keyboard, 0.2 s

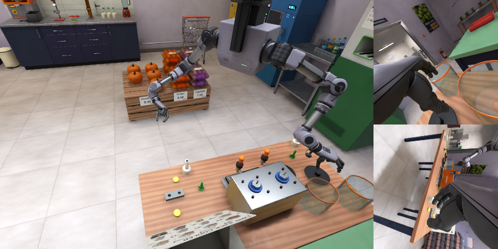R -165 866 1083, -17 64 -75, 98 0 -21, 36, tips 15 21 125, 23 72 125, 5 72 126, -11 40 66, -27 38 59. L 819 835 647, 34 93 -16, -83 38 41, 78, tips 15 0 125, 25 -92 126, 5 -93 125, -11 -40 66, -27 -38 60. Base. Camera 1038, 2 64 77, 100 -3 0

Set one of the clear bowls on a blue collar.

R> x1 L> d51 f4 s16 q1 x18 thumb 0 -7 0 index -1 7 0 middle 0 7 0
